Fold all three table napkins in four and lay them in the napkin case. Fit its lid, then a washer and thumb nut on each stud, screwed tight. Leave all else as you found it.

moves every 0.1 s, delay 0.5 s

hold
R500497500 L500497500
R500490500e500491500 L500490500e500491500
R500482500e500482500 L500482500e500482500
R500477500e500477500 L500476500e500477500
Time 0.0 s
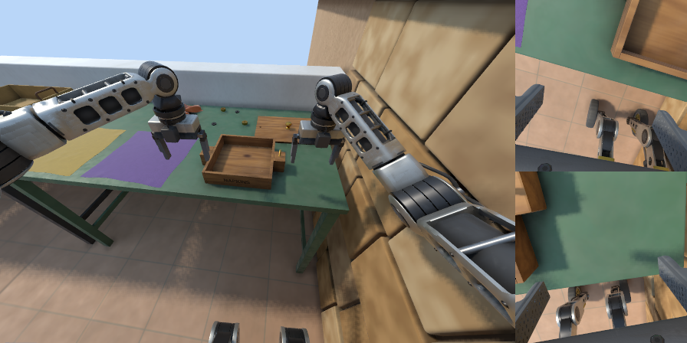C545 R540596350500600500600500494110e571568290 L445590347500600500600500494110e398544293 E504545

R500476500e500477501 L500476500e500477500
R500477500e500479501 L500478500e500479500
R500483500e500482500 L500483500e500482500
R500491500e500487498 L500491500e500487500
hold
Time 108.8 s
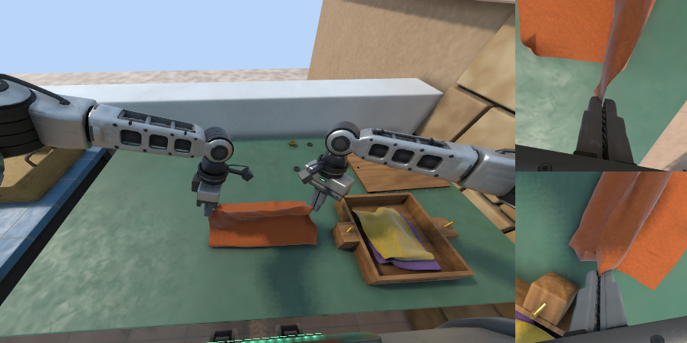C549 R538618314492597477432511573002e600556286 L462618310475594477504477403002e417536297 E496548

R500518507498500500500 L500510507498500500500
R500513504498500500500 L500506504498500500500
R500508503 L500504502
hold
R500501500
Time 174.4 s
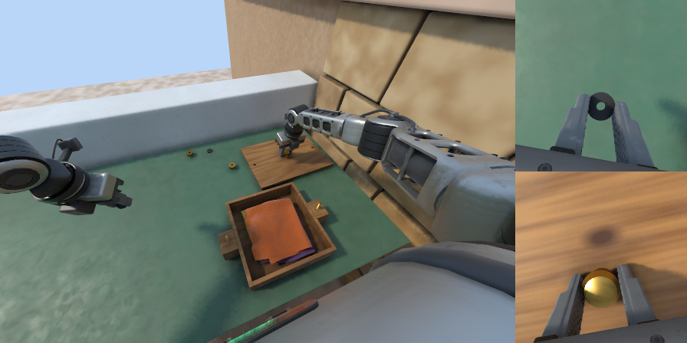C549 R528632390492598519592500538033e566556318 L412598305498595531600500509025e373543228 E479548

R492485472500473500500e520495492
R491493468500468500500e519499491
R492497466500465500500e517497492
R492498465500464500500
R492498465500464500500
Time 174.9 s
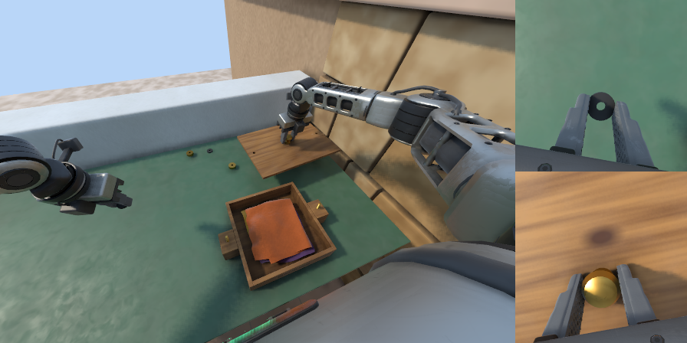C549 R526610384489598518587500549033e577546317 L412598305498595531600499509025e373543228 E479548

R492499465500464500500
R492499465500464500500
R492498465500464500500
R493498465500464500500
R494498465500464500500e502498499
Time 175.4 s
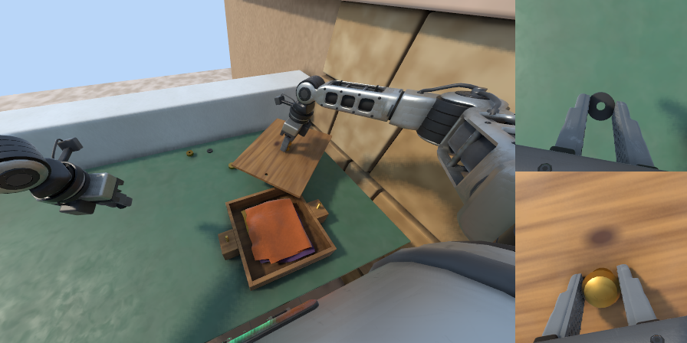C549 R522607366481598508539500592033e586546312 L412598305498595531600499509025e373543228 E479548

R494498465500464500500e501497500
R494498465500464500500e499498501
R494499465500464500500
R494498466500464500500
R494498466500464500500
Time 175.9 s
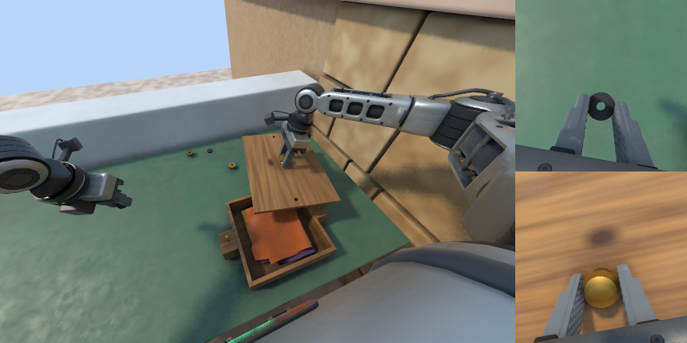C549 R518608346480598494470500595033e589546310 L412598305498595531600500509025e373543228 E479548

R494499466500464500500
R495499466500464500500
R495498466500464500500e489501506
R495498468500465500500e487500507
R495501472500469500500e486501507
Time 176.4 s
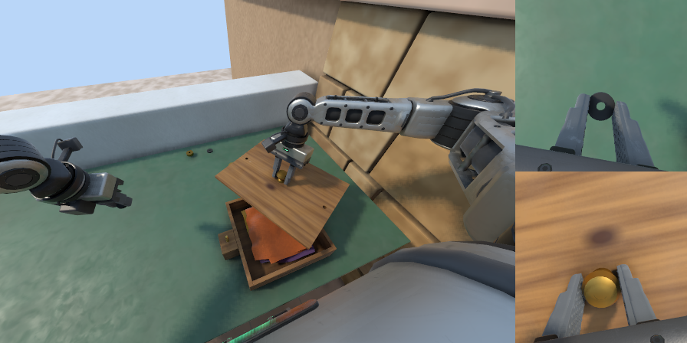C549 R514607327489598483415500553033e588546312 L412598305498595531600500509025e373543228 E479548

R496504477500475500500e488504505
R498507485499484500500e492504503
R499510492499493500500
R500509497500498500500
R500505499
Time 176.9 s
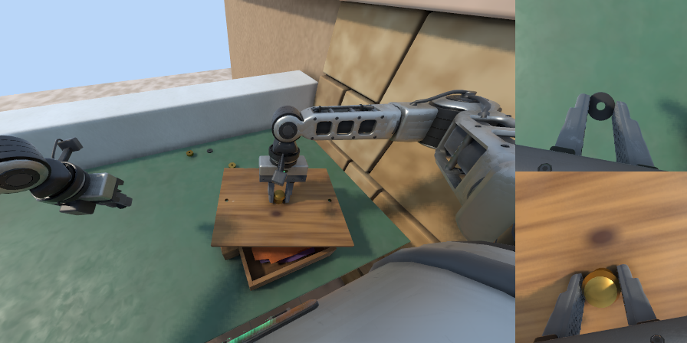C549 R512608309502598480401500486033e581547315 L412598305498595531600500509025e373543228 E479548

hold
hold
hold
R501499500500499499500
R501501500
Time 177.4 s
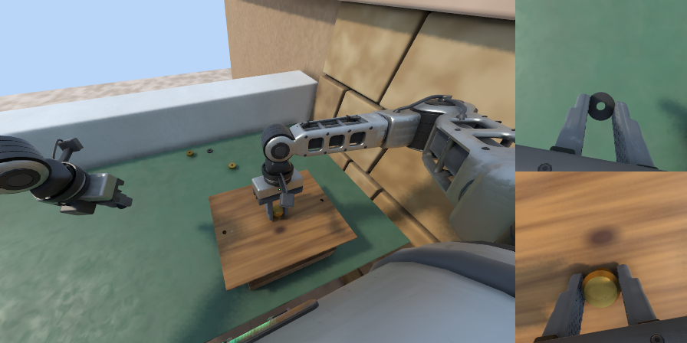C549 R511613303507598481406500465033e579550316 L412599305498595531600500509025e373543228 E479548

R501503500500499500500
R501504500
R500503500
R500502500
hold
R500499500
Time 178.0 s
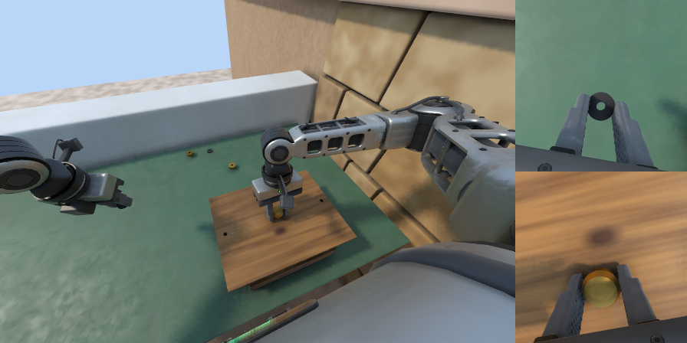C549 R511614303508598481407500464033e579551316 L412599305498595531600500509025e373543228 E479548

hold
hold
R500501500
R500505500
R500509500
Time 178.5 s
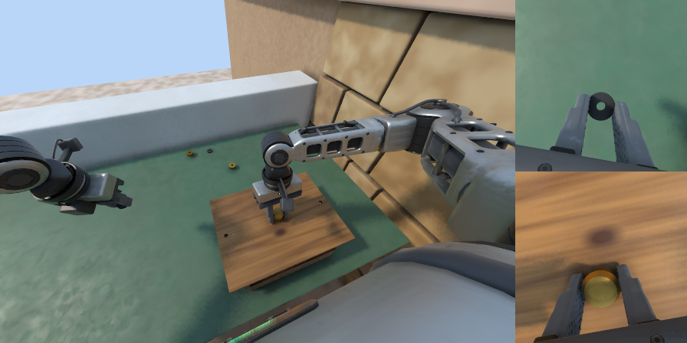C549 R511616303508598481407500464033e578551315 L412598305498595531600500509025e373543228 E479548

R500510500
R500509499
R500506500
R500503500
hold
hold
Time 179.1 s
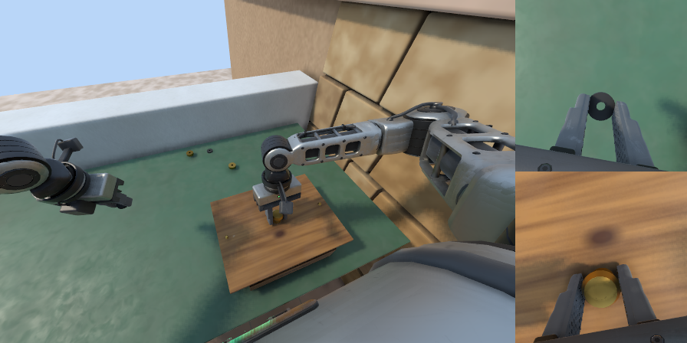C549 R511620303508598481407500464033e578553315 L412599305498595531600500509025e373543228 E479548

R500500499500500500517
R499498499
R499492500
R499484502
R497476507500502500500
R493471513500506500500
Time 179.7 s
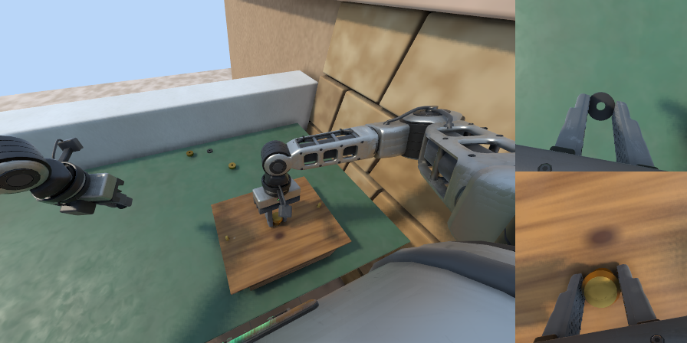C549 R511622303508598481407500464036e578554315 L412599305498595531600500509025e373543228 E479548

R489475519499515500500
R485483522498524500500
R483492524499531500500e496496503
R483497524499536501500e497497502
R484500525499538501500
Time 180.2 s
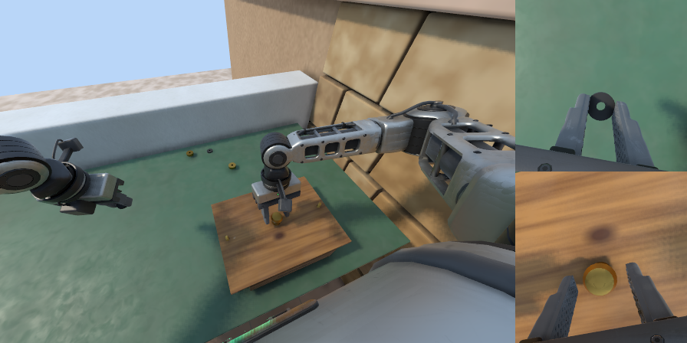C549 R510616304507598481406500465050e578551316 L412599305498595531600500509025e373543228 E479548

R484500525499538501500
R484500525498538501500 L500500500
R484500526499538501500
R484500526499537500500
R484500526499537501500
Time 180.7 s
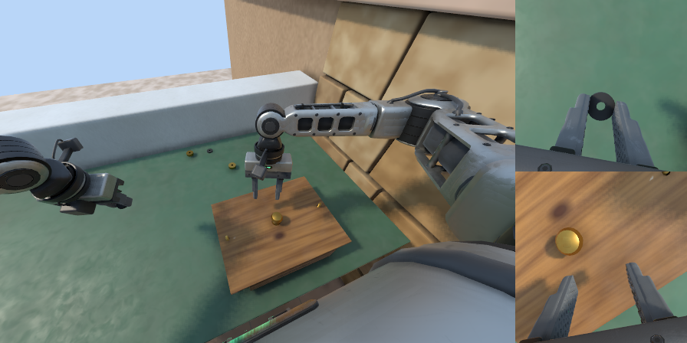C549 R502607318495597478402499520050e575548318 L412598305498595531600499509025e373543228 E479548

R484500526499538501500e494499502
R485500526500538501500e492498503
R485499527501538501500e491499503
R486500527500538502500e490501503
R486500527500538502500
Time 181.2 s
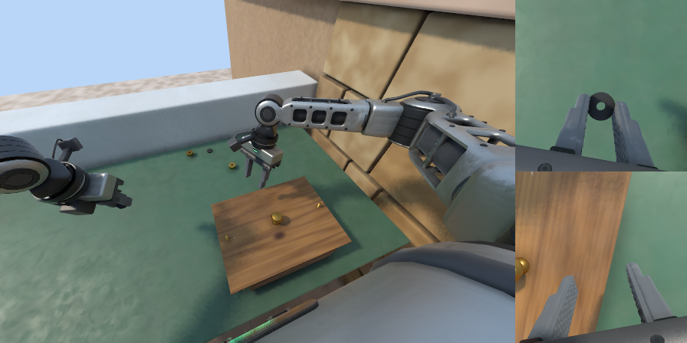C549 R493607332480597485439500579050e572550318 L412598305498595531600500509025e373543228 E479548

R486500527501538501500
R486499527501539501500
R487500527500538502500
R488502527500537502500
R488506526501534501500
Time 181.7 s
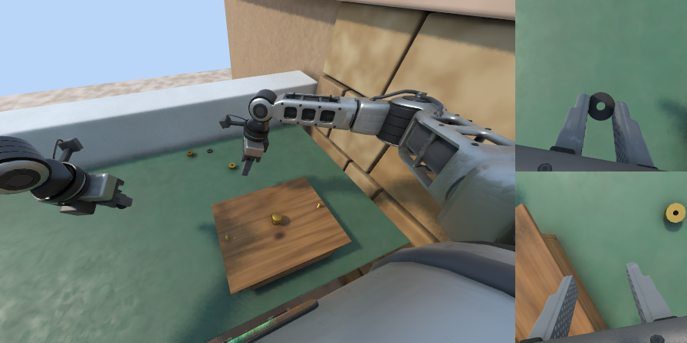C549 R485607347472596502507500600050e567550320 L412599305498595531600500509025e373543228 E479548

R486516526501526501500
R486527526500518501500e468509498
R487536525500510501500e466511496
R487539523501503500500
R491532516
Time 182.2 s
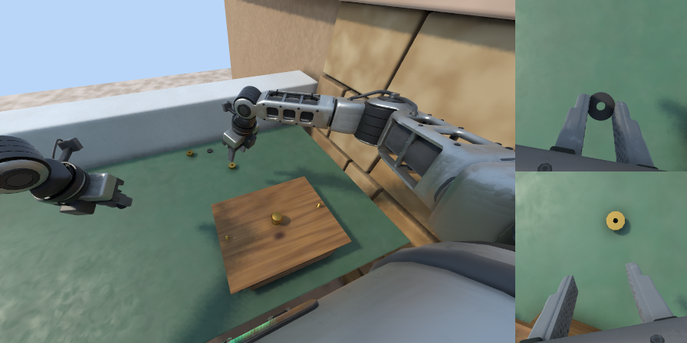C549 R477608362479595521570500571050e554552322 L412598305498595531600500509025e373543228 E479548

R494520510
R497509505
hold
hold
R501505500500497500500
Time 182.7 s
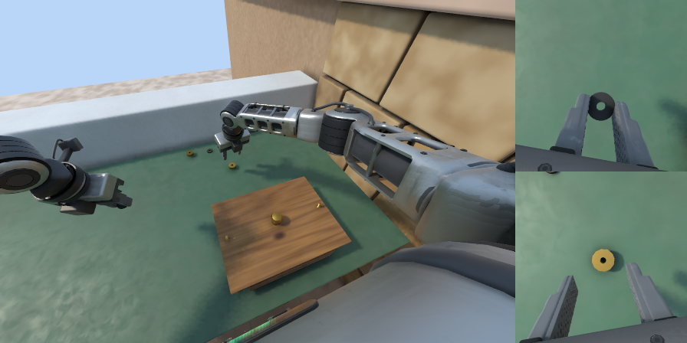C549 R471623374484595526585500552050e538557320 L412599305498595531600500509025e373543228 E479548

R501511499500494500500
R501517498500490500500
R501521498500488500500
R501520499500491500500
R500515499
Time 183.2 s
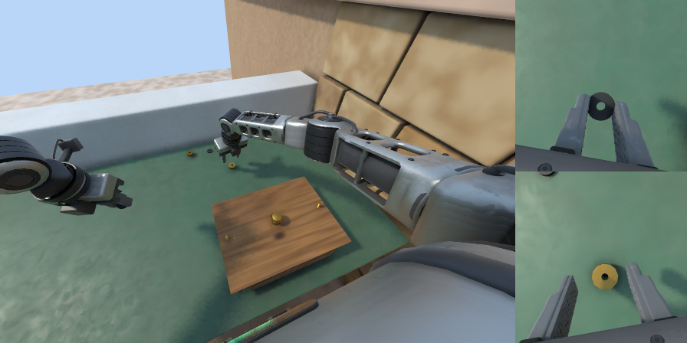C549 R469628377483595526585500553050e533560318 L412599305498595531600499509025e373543228 E479548

R500510500500499500500
R500506500
hold
hold
hold
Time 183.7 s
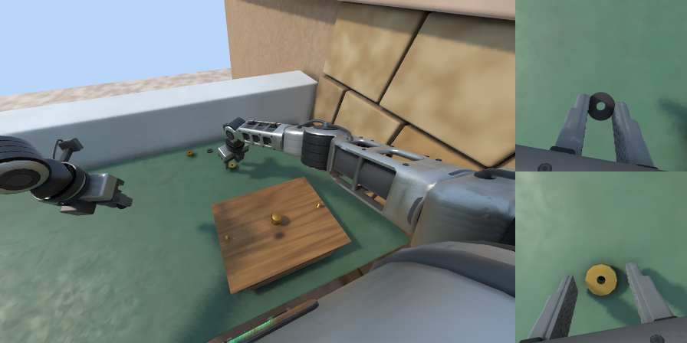C549 R470638376479595523575500566050e531564315 L412599305498595531600500509025e373543228 E479548

R500500500500500500460
R500500500500500500460
R500500500500500500467
hold
hold
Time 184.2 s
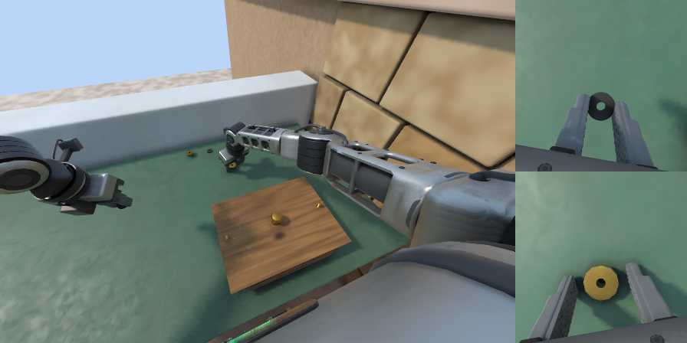C549 R470640376479595523575500567050e529565315 L412599305498595531600500509025e373543228 E479548

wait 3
R501492500 L505501499500502500500
R502483499 L512502498500505500500
R505467498 L523504496500509500500
R507454496e531479513 L532506495500512500500
R511447494e534475513 L541508493500516500500e507504516
R517448490e536476510 L548509492500519500500e509504522
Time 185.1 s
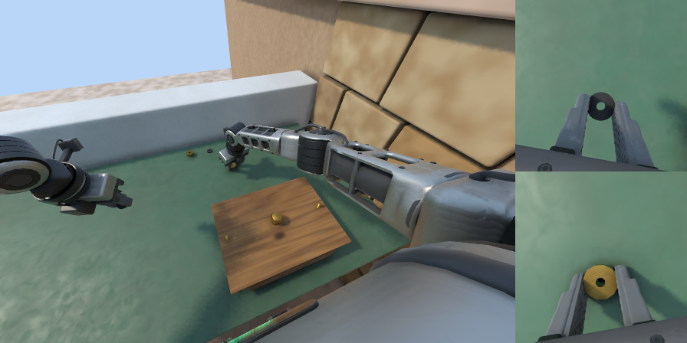C549 R470639376479595523575500567029e531564315 L413599304498595531600499507025e373544228 E479548

R527457484 L551509491500520500500
R537469479 L551509491500520500500
R546479474 L551510491500520500500
R551485471 L551510491500520500500
R554488469 L551509490500519500500
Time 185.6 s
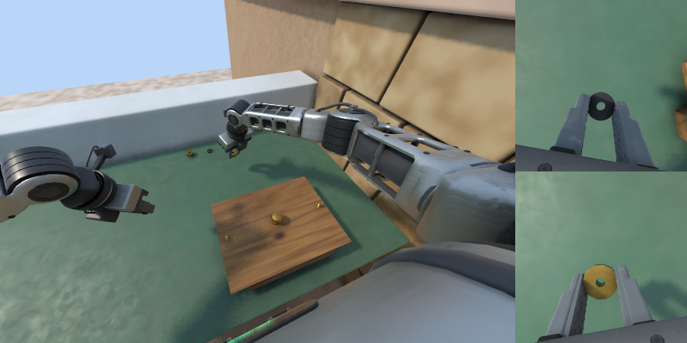C549 R475615373479595524575500567029e547554321 L432602301506595530598500482025e376546236 E479548

R554488469e557488477 L549509491500519499500
R550489471 L543508492500517499500
R544490474 L536507493500514500500
R532493481 L525504495500510500500
R520495488 L515503497500506500500
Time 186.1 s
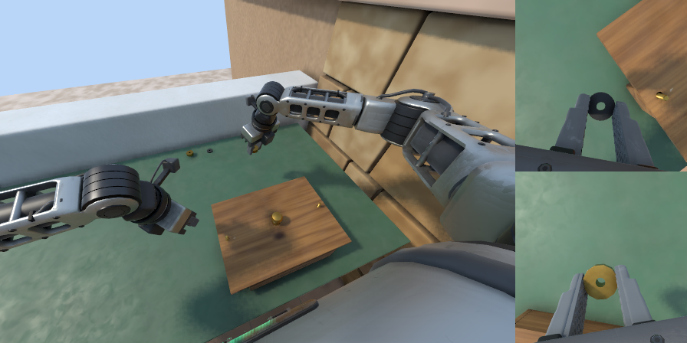C549 R500603359479595524575500567029e577549317 L460607296516595526585500447025e386552252 E479548

R509498494 L506502499
hold
hold
L498504498e497500498
L496509495e496501496
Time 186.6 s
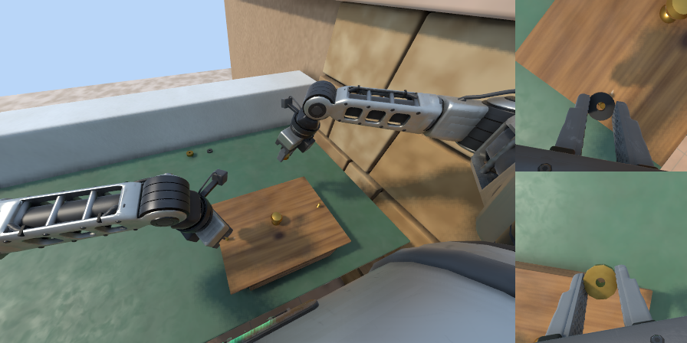C549 R520599347479595523575500567029e597544305 L477611293522595522570500428025e396556262 E479548

L496512495
L497513497
L498511499
L499508500
L500505500
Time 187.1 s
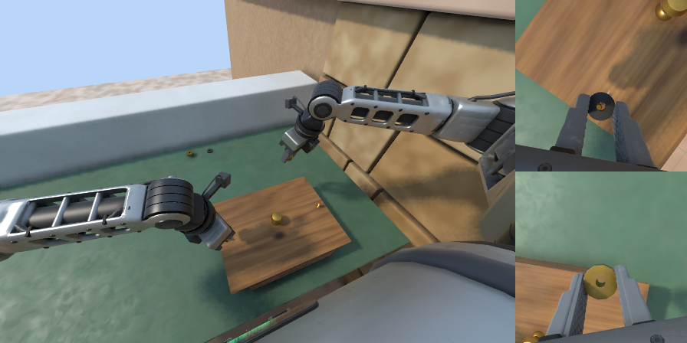C549 R521599346479595523575500567029e598544304 L477613292522595521570500428025e395556261 E479548

L500503500
L500502500
hold
hold
L500503500
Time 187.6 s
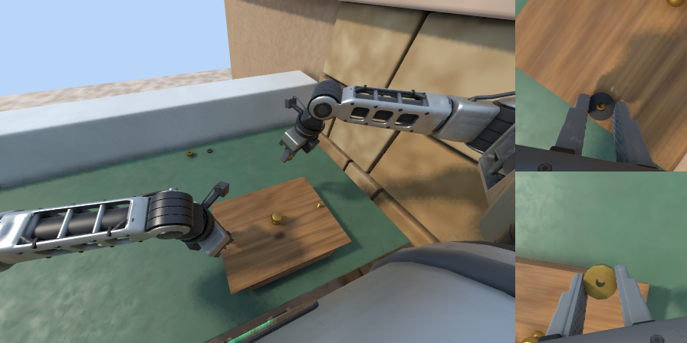C549 R521599346479595523575500567029e598544304 L476618291522595521570500428025e395559260 E479548

L500507500
L500509500
L500508500
L500505500
hold
hold
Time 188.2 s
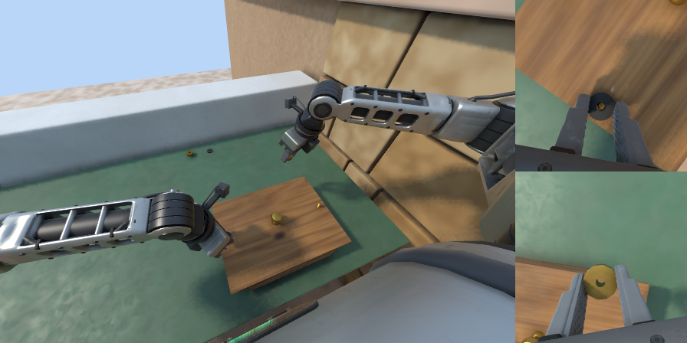C549 R521599346479595523575500567029e598544304 L476619291522595521570500428025e395560259 E479548

hold
L500499499500500500521
L500497500
L500491500
L500484500
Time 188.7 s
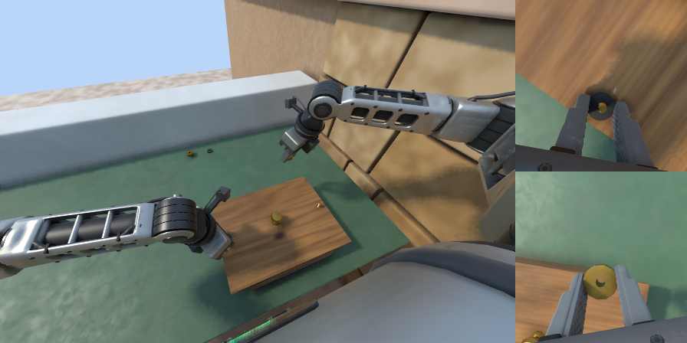C549 R521599346479595523575500567029e598544304 L476622291522595521570500428025e395561259 E479548

L500476500
L500471500
L500474500
L500482500
L500491500
hold
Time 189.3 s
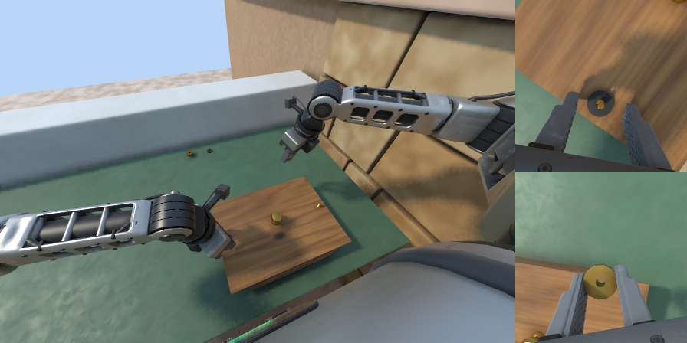C549 R521599346479595523575500567029e598544304 L476617291522595522570500428046e395558260 E479548

L500500500
hold
B499500499
B497500491
B493500476
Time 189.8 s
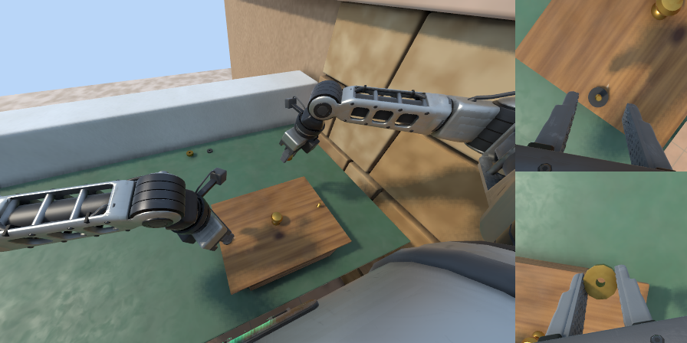C549 R521599346479595523575500567029e598544304 L476607291522595521570500428046e394554261 E479548

L501500500 B488500459
R502500499 B484501446
R502499499 L501500499500501500500 B481501437
B481501434
L500500500 B482501437
R500500500 B484501445
